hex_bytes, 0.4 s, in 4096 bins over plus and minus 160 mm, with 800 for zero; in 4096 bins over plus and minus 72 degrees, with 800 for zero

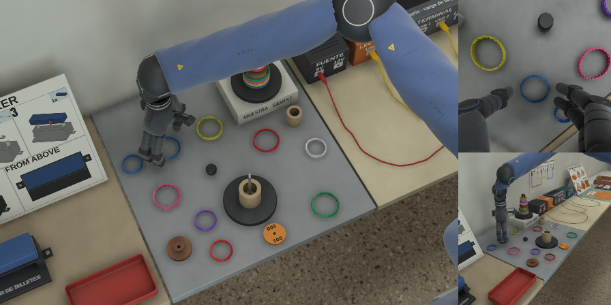R -207 1546 888, -1 100 -1, -44 -1 -90, 77, tips 0 -51 176, 15 49 178, -15 49 178. Base. Camera 1584, -3 88 48, 100 3 0

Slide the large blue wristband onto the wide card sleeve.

8027F987B8008008007D2800800800800800800800800800800800800
